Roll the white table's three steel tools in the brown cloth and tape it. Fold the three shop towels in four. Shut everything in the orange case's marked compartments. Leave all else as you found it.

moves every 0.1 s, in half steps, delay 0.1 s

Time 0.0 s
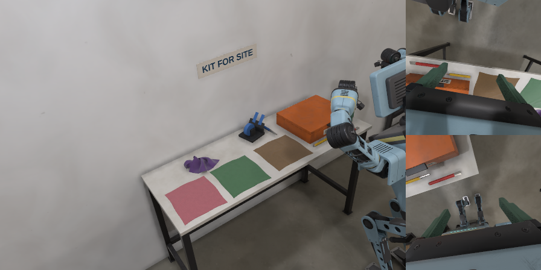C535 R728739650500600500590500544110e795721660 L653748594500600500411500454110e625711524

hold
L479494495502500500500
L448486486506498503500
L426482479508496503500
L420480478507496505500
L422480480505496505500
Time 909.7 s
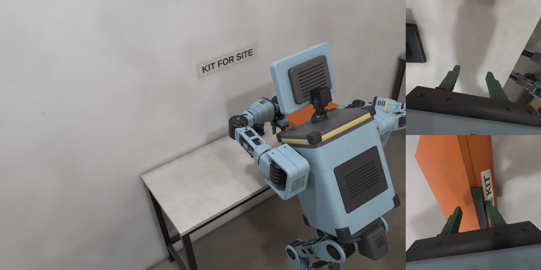C535 R665783659462570560538571441053e746733580 L576775621500600501552501415059e518718571

R502508498
hold
hold
hold
R508492487 L497496493500500500504
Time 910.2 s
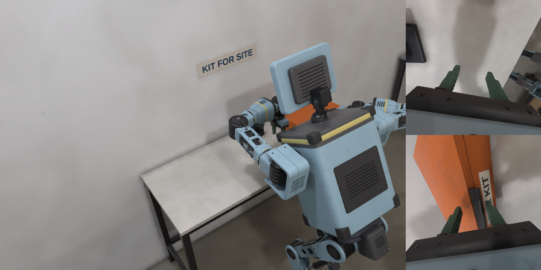C535 R665784659462570560537571441053e746733580 L576775621500600501552501415059e518718571

R516480476500500500514e508508461 L492492485500500500513
R523474471 L488486476
R526468478498500500537 L486484472500500500512
R535454493494500497500 L481482465
R542440506493500495519 L480478460500500500514
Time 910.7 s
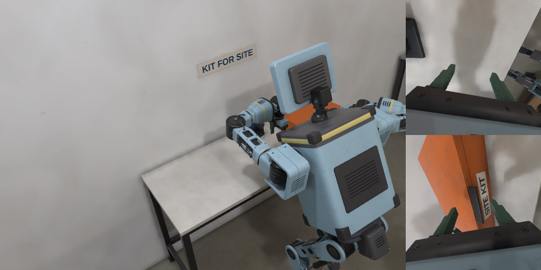C535 R670778654462571560538571440088e749733569 L573772615500600501552501415084e512716567

R541444512493500495500e500496490 L476476456
R534458513492500497510e501504496 L477474454500500500510
R532466513492500497500 L477476454
R534466513493500495500 L478476458
R544458519491500493500 L480480460
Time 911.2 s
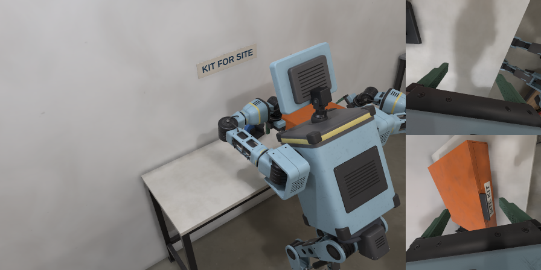C535 R680766657465576555540565436110e749732568 L568766604500600501552501415107e505713562

R551452522489500492500 L481480465
R546458519489500494500 L484484471
R534470515491500495500 L489488478
R519484509
L498498498
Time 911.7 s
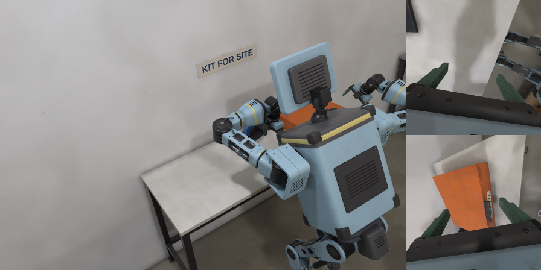C535 R691755662469582548544557430110e748730573 L564761596500600501552501415107e499711556

L500500500
hold
R500500500498500500500
hold
R500500500500500500500
hold
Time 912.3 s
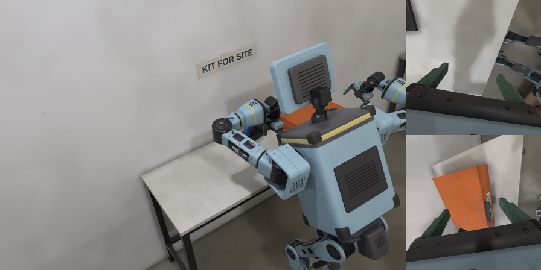C535 R692755662470583547544556430110e748730574 L563761595500600501553501415107e498710556

hold
hold
hold
hold
hold
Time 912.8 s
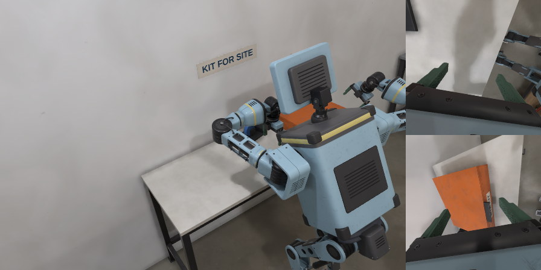C535 R692755662470583547544556430110e748730573 L564761595500600501553501415107e498710556

hold
hold
hold
hold
hold
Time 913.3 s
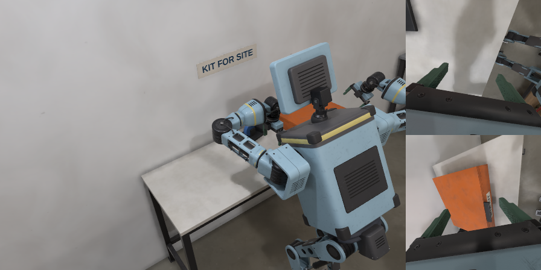C535 R692755662470583547544556430110e748730573 L564761595500600501552501415107e498710556

done
